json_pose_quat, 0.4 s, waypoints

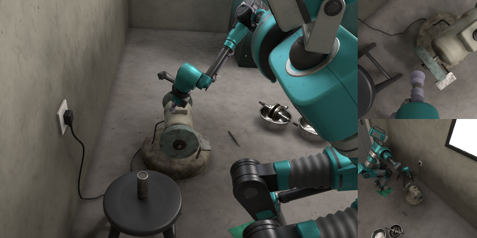R 392 -446 394, 24 -23 -94, -43 -90 11, 40. Camera 440 532 1062, -6 -81 -58, -100 3 7
{"arm": {"position": [0.392, -0.446, 0.394], "rotation": [0.088, 0.963, -0.211, 0.145], "gripper": 0.040}}

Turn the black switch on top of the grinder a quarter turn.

{"arm": {"position": [0.347, -0.599, 0.368], "rotation": [0.153, 0.957, -0.212, 0.127]}}
